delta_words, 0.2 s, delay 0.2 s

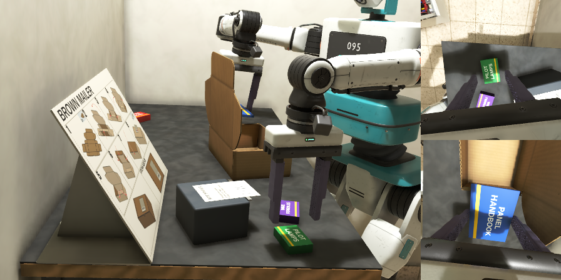R 79 310 1333, -13 98 12, -97 -10 -22, 105. L 172 371 737, 0 100 0, -97 0 -24, 70. Camera 1282, 1 30 95, 100 -4 0

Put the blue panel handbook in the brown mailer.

R right 33 near 111 tipnear 1 ccw 1 tipleft 1 close 5 L down 1 tipaway 0
